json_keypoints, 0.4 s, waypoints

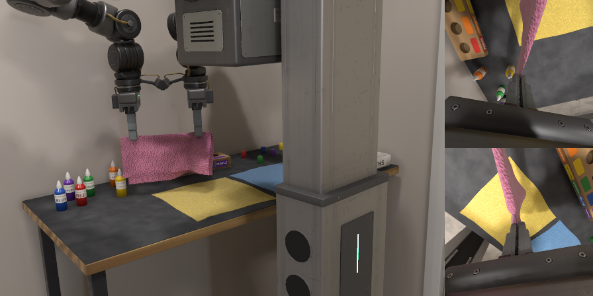R 354 -31 174, 0 0 -100, 82 -57 0, 2. L 453 113 174, 0 -1 -100, -82 57 0, 2. Base. Camera -660 728 425, 75 -62 -23, -65 -76 -4
{"right": {"points": [354.2, -30.5, 294.4, 344.8, -24.4, 174.4, 363.0, -37.1, 174.4]}, "left": {"points": [453.4, 114.5, 294.1, 444.2, 119.7, 174.1, 462.4, 107.2, 174.2]}, "base": [0.0, 0.0, 0.000]}

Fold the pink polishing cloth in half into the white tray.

{"right": {"points": [353.7, -31.3, 294.6, 345.3, -25.8, 174.6, 361.7, -37.3, 174.6]}, "left": {"points": [453.5, 113.4, 293.9, 445.3, 118.2, 173.9, 461.7, 106.9, 174.0]}, "base": [0.0, 0.0, -0.250]}
